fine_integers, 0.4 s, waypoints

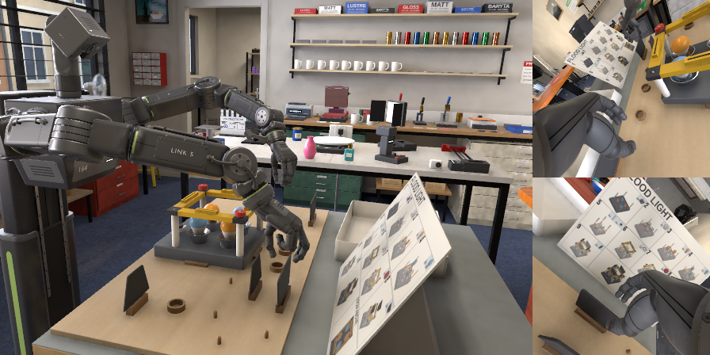R 723 -237 122, 0 0 -100, 100 0 0, 34, tips 13 16 104, 20 62 106, 6 63 105, -8 34 55, -18 33 50. L 622 178 158, -1 -1 -100, -70 71 0, 34, tips 12 -16 104, 19 -63 106, 5 -63 106, -8 -34 55, -18 -33 50. Base. Camera 860 -964 476, -23 94 -26, 97 25 3
72349,-23733,12167,22241,22139,-40,3396,1261,1603,10430,2006,6233,10565,551,6284,10494,-834,3364,5525,-1775,3276,4986,62242,17832,15777,11939,-28962,45,3424,1213,-1641,10428,1946,-6318,10580,522,-6333,10567,-799,-3423,5514,-1756,-3259,4995,0,0,0

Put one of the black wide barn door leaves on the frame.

72366,-23741,12112,22257,22134,-44,3393,1246,1571,10430,2066,6255,10564,488,6261,10493,-838,3437,5456,-1751,3269,4992,69419,22177,14153,19728,-24515,-10,3455,1219,-1635,10429,1947,-6313,10582,513,-6383,10569,-802,-3428,5529,-1766,-3283,4917,-4,-8,-8
